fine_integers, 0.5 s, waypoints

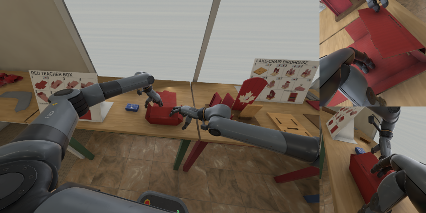R 502 -12 79, -4 40 -91, 60 74 30, 84, tips 17 -3 124, 28 97 125, 6 98 125, -13 40 67. L 617 167 29, -13 22 -97, -18 95 24, 70, tips 16 -3 123, 28 -90 125, 6 -91 125, -13 -40 66. Base. Head 11 46. Camera 125 16 565, 69 14 -71, 20 -98 0
50165,-1190,7856,-9048,-27754,-5670,8422,1701,-323,12369,2813,9655,12488,560,9843,12483,-1310,4018,6686,61727,16679,2901,2989,-30009,-3549,7034,1639,-350,12339,2752,-9008,12456,560,-9060,12452,-1309,-3999,6626,0,0,0,2000,7993

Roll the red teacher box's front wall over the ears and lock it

52209,-2219,7294,-5021,-28696,-5147,8947,1701,-686,12369,2818,10008,12486,560,10384,12485,-1311,4021,6741,61534,16554,1753,2836,-29767,-3779,8151,1652,-300,12370,2769,-8985,12458,560,-11240,12365,-1324,-3997,6548,-1,0,0,2009,7993
